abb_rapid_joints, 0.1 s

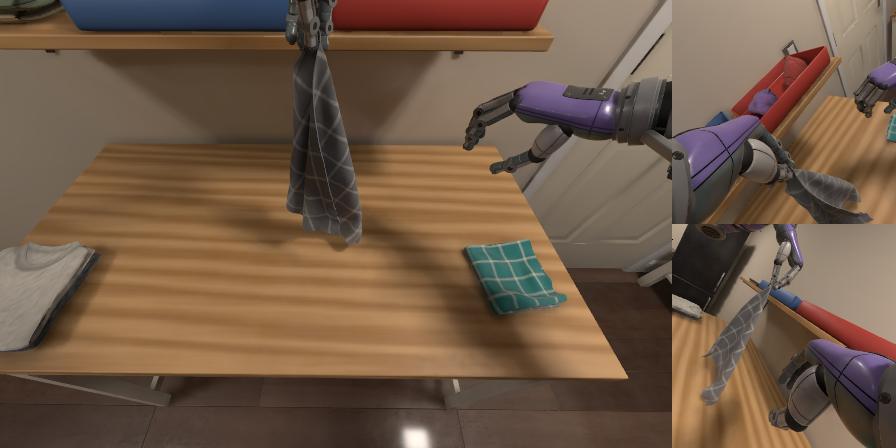R joints 70 80 -41 117 108 -38 -26, 489 -218 1068, 28 32 -91, 59 69 42, 35, tips 15 22 124, 21 72 125, 4 72 125, -12 72 121. L joints 125 30 -66 101 78 -91 45, 511 27 1207, 0 0 -100, -90 43 0, 0, tips 15 -45 125, 23 -54 127, 2 -47 125, -13 -47 122. Torso joints 441. Base. Head 0 52. Camera 158 0 1318, 62 0 -78, 0 -100 0
T_ROB_R: MoveAbsJ [69.8,79.6,-41.2,116.7,108.2,-38.3,-26.2], vmax, fine, tool0;
T_ROB_R: g_MoveTo 35.4;
T_ROB_R: Set_thumb [15.3,21.6,124.3];
T_ROB_R: Set_index [21.1,72.0,125.5];
T_ROB_R: Set_middle [4.5,72.1,125.0];
T_ROB_R: Set_ring [-12.3,72.2,121.3];
T_ROB_L: MoveAbsJ [125.3,30.2,-66.1,101.4,77.9,-91.1,44.8], vmax, fine, tool0;
T_ROB_L: g_MoveTo 0.0;
T_ROB_L: Set_thumb [14.6,-44.9,124.6];
T_ROB_L: Set_index [23.2,-54.1,126.7];
T_ROB_L: Set_middle [2.2,-47.0,125.2];
T_ROB_L: Set_ring [-12.6,-46.9,121.7];
Set_torso [440.8];
Set_base [0.0,0.0,0.0];
Set_head [0.1,51.5];

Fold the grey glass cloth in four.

T_ROB_R: g_MoveTo 35.5;
T_ROB_R: Set_thumb [15.2,21.7,124.3];
T_ROB_L: Set_thumb [18.3,-73.4,110.7];
T_ROB_L: Set_index [19.2,-33.4,117.8];
T_ROB_L: Set_middle [4.4,-38.7,120.6];
T_ROB_L: Set_ring [-12.6,-47.6,121.7];
Set_base [0.0,0.1,0.0];
